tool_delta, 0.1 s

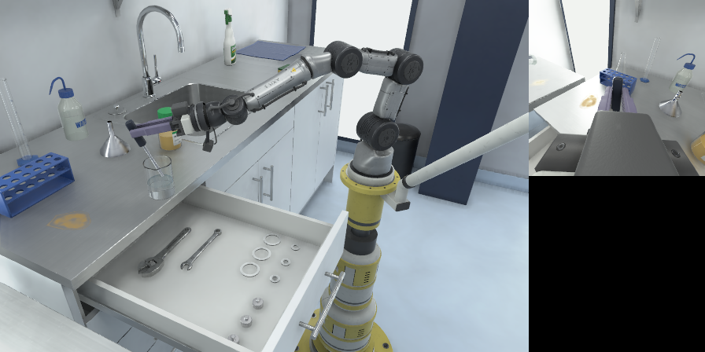R -301 407 869, -98 20 -5, -5 0 100, 17. Camera 733, 0 52 85, 100 0 0

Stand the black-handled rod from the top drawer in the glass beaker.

R478500500500500500483
